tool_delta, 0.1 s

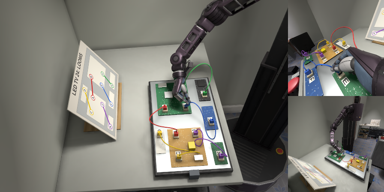R 146 931 706, 58 57 -58, -74 9 -66, 0, tips 12 35 106, 14 46 106, 6 38 53, -8 36 47, -18 35 43. Base. Camera 1040, -5 78 63, 100 6 0

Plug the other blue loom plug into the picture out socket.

R498499498501509501501t502523491i504478490m500500500r500500500l501499500 B500500500
